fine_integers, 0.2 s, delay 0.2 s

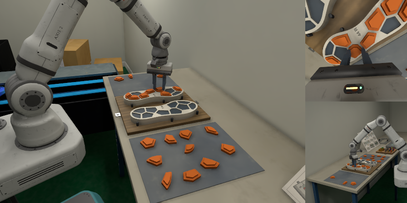R 584 0 45, 0 0 -100, -62 78 0, 33. Base. Camera 27 -656 456, 54 68 -50, 79 -61 2
58392,22,4521,-10369,29605,-24,3286,0,0,0

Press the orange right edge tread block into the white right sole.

58407,25,4395,-10498,29561,-21,4786,-3,0,-7
